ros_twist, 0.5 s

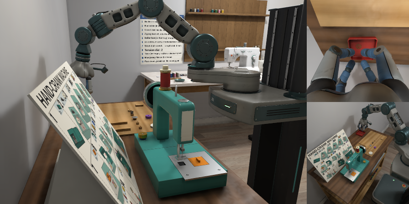R 705 -232 82, 19 -7 -98, 70 71 8, 31, tips 0 -25 158, 24 0 157, 0 25 158, -25 0 157. Base. Camera 657 812 324, -26 -93 -26, -96 27 0

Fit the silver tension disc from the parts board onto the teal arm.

twist: {linear: {x: -0.150, y: 0.106, z: 0.043}, angular: {x: 0.04, y: 0.13, z: 0.00}}
gripper: {position: 0.056}
thumb: {thumb_x: 0.000, thumb_y: -0.013, thumb_z: 0.000}
index: {index_x: 0.013, index_y: 0.000, index_z: 0.000}
middle: {middle_x: 0.000, middle_y: 0.015, middle_z: 0.000}
ring: {ring_x: -0.013, ring_y: 0.000, ring_z: 0.000}
cmd_vel: {linear: {x: 0.000, y: 0.000}, angular: {z: 0.000}}
